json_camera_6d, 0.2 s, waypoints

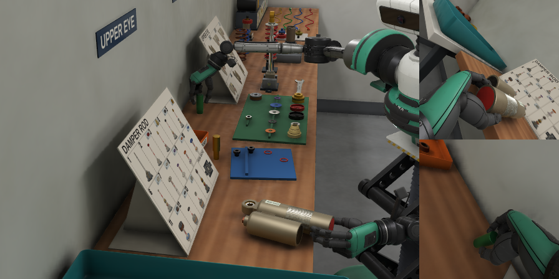R -36 -146 2131, -3 90 43, -94 12 -31, 19, tips 17 24 124, 15 72 126, 7 44 66, -10 43 59, -22 41 53. L 266 212 1371, -89 -14 42, 45 -35 82, 48, tips 16 -12 125, 25 -76 125, 7 -74 126, -10 -43 56, -22 -42 51. Base. Camera 767, 0 -92 -40
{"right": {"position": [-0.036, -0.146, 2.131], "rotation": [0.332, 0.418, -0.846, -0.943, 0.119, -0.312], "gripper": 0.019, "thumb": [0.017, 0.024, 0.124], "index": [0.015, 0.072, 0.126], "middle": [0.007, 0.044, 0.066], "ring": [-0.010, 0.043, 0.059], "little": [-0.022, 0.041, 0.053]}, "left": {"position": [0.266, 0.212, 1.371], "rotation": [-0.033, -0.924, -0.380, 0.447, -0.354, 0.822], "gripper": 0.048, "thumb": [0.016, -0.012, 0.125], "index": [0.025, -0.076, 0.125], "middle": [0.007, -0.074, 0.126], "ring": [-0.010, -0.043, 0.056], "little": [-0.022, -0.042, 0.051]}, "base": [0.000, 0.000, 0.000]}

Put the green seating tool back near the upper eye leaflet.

{"right": {"position": [-0.036, -0.146, 2.131], "rotation": [0.332, 0.418, -0.845, -0.943, 0.119, -0.312], "gripper": 0.020, "thumb": [0.015, 0.022, 0.124], "index": [0.016, 0.071, 0.126], "middle": [0.007, 0.043, 0.073], "ring": [-0.010, 0.041, 0.064], "little": [-0.021, 0.039, 0.058]}, "left": {"position": [0.267, 0.213, 1.370], "rotation": [-0.033, -0.924, -0.381, 0.447, -0.355, 0.821], "gripper": 0.034, "thumb": [0.019, -0.056, 0.112], "index": [0.021, -0.052, 0.118], "middle": [0.006, -0.056, 0.120], "ring": [-0.010, -0.043, 0.056], "little": [-0.021, -0.041, 0.052]}, "base": [0.000, 0.000, 0.000]}
